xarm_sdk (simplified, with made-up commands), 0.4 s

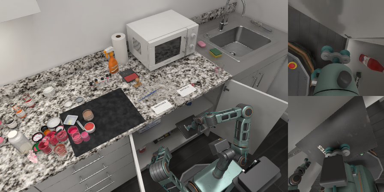R 445 -117 574, 37 13 -92, -28 -93 -24, 0. L 386 312 427, 8 32 -94, 100 -7 7, 40. Camera -172 627 1921, 61 -33 -72, -52 -85 -5
right.set_servo_cartesian([444.8, -117.3, 574.1, -165.3, -18.1, -21.4])
right.set_gripper_position(0)
left.set_servo_cartesian([385.8, 311.9, 426.8, 176.0, -19.1, 87.5])
left.set_gripper_position(850)

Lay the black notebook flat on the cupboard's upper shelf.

right.set_servo_cartesian([535.5, -118.9, 563.6, -172.6, -14.9, -20.5])
left.set_servo_cartesian([385.8, 311.9, 426.6, 176.0, -19.1, 87.5])
